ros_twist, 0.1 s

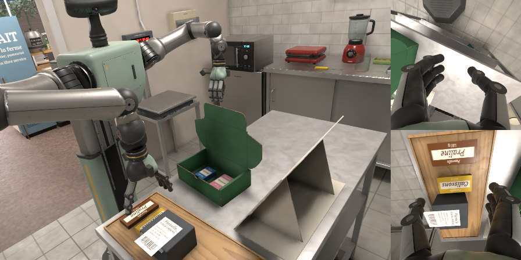R 400 -311 992, 1 0 -100, 32 95 1, 126, tips 0 -73 145, 23 71 147, 0 71 147, -23 71 147. L 401 334 1085, -1 -17 -99, 0 99 -17, 46, tips 0 33 145, 23 -31 146, 0 -31 147, -23 -31 146. Base. Camera 854 -800 1516, -42 79 -44, 90 42 -11

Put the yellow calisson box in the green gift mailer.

right_twist: {linear: {x: 0.003, y: -0.010, z: -0.168}, angular: {x: -0.01, y: 0.00, z: 0.03}}
right_gripper: {position: 0.126}
right_thumb: {thumb_x: 0.000, thumb_y: 0.000, thumb_z: 0.000}
right_index: {index_x: 0.000, index_y: 0.000, index_z: 0.000}
right_middle: {middle_x: 0.000, middle_y: 0.000, middle_z: 0.000}
right_ring: {ring_x: 0.000, ring_y: 0.000, ring_z: 0.000}
left_twist: {linear: {x: -0.004, y: 0.002, z: 0.001}, angular: {x: 0.00, y: 0.00, z: 0.00}}
left_gripper: {position: 0.046}
left_thumb: {thumb_x: 0.000, thumb_y: 0.000, thumb_z: 0.000}
left_index: {index_x: 0.000, index_y: 0.000, index_z: 0.000}
left_middle: {middle_x: 0.000, middle_y: 0.000, middle_z: 0.000}
left_ring: {ring_x: 0.000, ring_y: 0.000, ring_z: 0.000}
cmd_vel: {linear: {x: 0.000, y: 0.000}, angular: {z: 0.00}}
